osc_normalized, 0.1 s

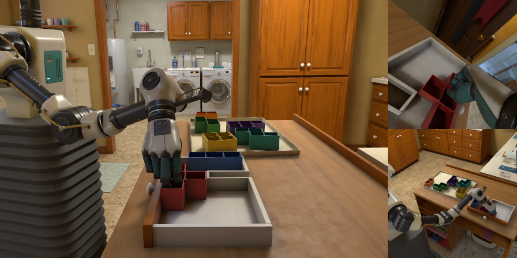R 646 -354 45, 8 -1 -100, 33 -94 3, 0, tips 14 40 124, 21 51 125, 2 50 124, -10 40 62, -21 38 54. Base. Camera 845 -907 314, -26 93 -25, 96 27 -1

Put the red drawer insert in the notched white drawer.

[0.003, -0.003, 0.005, 0.000, 0.000, 0.000, 1.00, 0.000, 0.000, 0.000, 0.000, 0.000, 0.000, 0.000, 0.000, 0.000, 0.000, 0.000, 0.000, 0.000, 0.000, 0.000, 0.000, 0.000, 0.000]
